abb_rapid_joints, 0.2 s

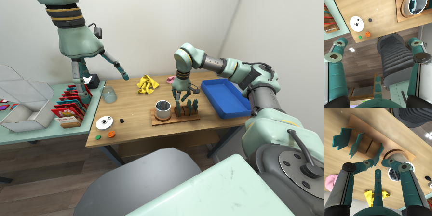R joints 83 55 -75 110 -135 125 115, 461 -299 136, 0 -1 -100, 25 97 -1, 22, tips 0 -19 147, 16 9 147, -16 9 147. L joints 123 16 -93 88 -100 120 -57, 452 30 350, 0 0 -100, 0 -100 0, 142, tips 0 82 147, 71 -41 147, -71 -41 147. Torso joints 321. Camera 98 -34 554, 61 -27 -74, -40 -91 0
T_ROB_R: MoveAbsJ [83.0,55.1,-74.6,109.8,-135.0,125.4,114.6], vmax, fine, tool0;
T_ROB_R: g_MoveTo 21.5;
T_ROB_R: Set_thumb [0.0,-19.2,146.6];
T_ROB_R: Set_index [15.8,9.3,146.6];
T_ROB_R: Set_middle [-16.1,9.5,146.9];
T_ROB_L: MoveAbsJ [122.7,15.7,-92.7,87.9,-99.8,120.1,-57.4], vmax, fine, tool0;
T_ROB_L: g_MoveTo 142.1;
T_ROB_L: Set_thumb [0.0,82.0,146.6];
T_ROB_L: Set_index [71.1,-41.1,146.5];
T_ROB_L: Set_middle [-71.1,-41.0,146.5];
Set_torso [320.7];

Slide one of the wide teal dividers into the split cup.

T_ROB_R: MoveAbsJ [80.8,55.5,-74.0,109.9,-135.1,123.4,115.3], vmax, fine, tool0;
T_ROB_R: g_MoveTo 21.4;
T_ROB_R: Set_thumb [0.0,-19.4,146.2];
T_ROB_R: Set_index [16.1,9.5,146.8];
T_ROB_R: Set_middle [-16.2,9.8,146.2];
